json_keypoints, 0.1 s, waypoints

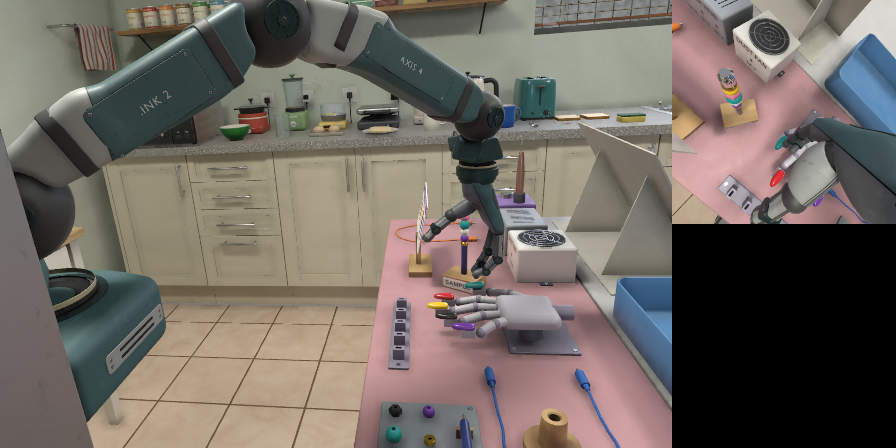R 437 -475 121, 1 60 -80, -2 -80 -60, 88, tips 15 -5 124, 21 98 125, 5 99 125. Base. Camera -358 -402 452, 93 15 -32, 14 -99 -7
{"arm": {"points": [435.6, -547.7, 216.9, 437.7, -432.0, 154.1, 435.8, -518.3, 88.5], "thumb": [15.2, -4.8, 124.3], "index": [20.9, 98.4, 125.3], "middle": [4.5, 98.9, 125.4]}, "base": [0.0, 0.0, 0.000]}

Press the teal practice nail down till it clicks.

{"arm": {"points": [442.2, -554.5, 205.6, 444.6, -438.6, 142.9, 442.6, -525.2, 77.1], "thumb": [15.2, -5.3, 124.2], "index": [20.7, 98.8, 125.5], "middle": [4.5, 98.7, 125.5]}, "base": [0.9, 0.0, 0.000]}
